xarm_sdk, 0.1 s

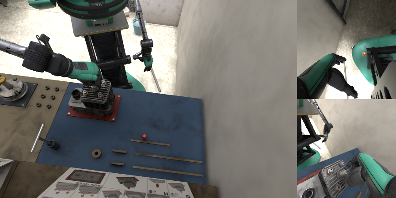R 412 -93 993, -1 0 -100, -12 99 0, 8, tips 15 30 124, 15 64 126, 6 43 74, -10 40 66, -21 39 59. L 73 212 636, -60 -27 -76, -63 -43 65, 96, tips 15 12 123, 21 -106 124, 4 -106 125, -13 -107 122, -28 -104 102. Base. Camera 811 -29 1522, -44 20 -87, 31 95 6
right.set_servo_cartesian([411.9, -93.2, 993.2, -179.9, -0.5, -173.2])
right.set_gripper_position(73)
right.move_thumb(14.9, 30.1, 124.2)
right.move_index(15.1, 63.8, 125.5)
right.move_middle(6.0, 43.0, 73.8)
right.move_ring(-10.1, 40.3, 65.6)
right.move_little(-21.0, 39.0, 59.3)
left.set_servo_cartesian([73.5, 212.3, 635.8, 139.5, 5.2, -59.7])
left.set_gripper_position(850)
left.move_thumb(15.1, 12.0, 123.1)
left.move_index(21.1, -105.7, 124.2)
left.move_middle(4.0, -106.2, 125.3)
left.move_ring(-12.6, -106.9, 121.5)
left.move_little(-28.1, -104.4, 102.2)
base.move(0.0, 0.0, 0.0)

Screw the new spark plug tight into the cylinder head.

right.set_servo_cartesian([411.8, -92.6, 993.8, -180.2, -0.6, -160.7])
right.set_gripper_position(40)
right.move_thumb(14.8, 33.1, 124.2)
right.move_index(15.6, 59.8, 125.6)
right.move_middle(6.2, 43.2, 73.7)
right.move_ring(-10.2, 40.4, 65.2)
right.move_little(-21.1, 39.4, 59.2)
left.set_servo_cartesian([73.4, 212.4, 635.6, 139.5, 5.2, -59.7])
